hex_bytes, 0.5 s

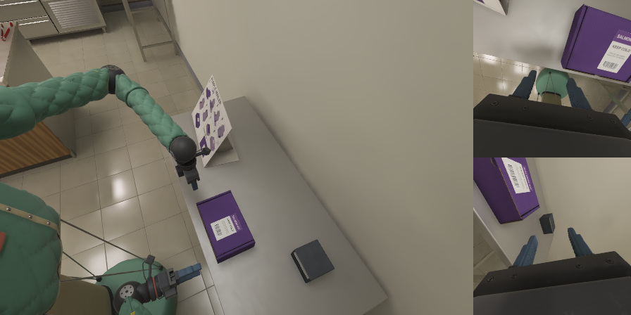R -114 842 140, 90 18 39, 16 -98 7, 60. L -162 811 468, 0 100 0, 41 0 -91, 60. Base. Camera 1814, 2 81 59, 100 -2 0

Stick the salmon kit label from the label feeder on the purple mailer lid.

done
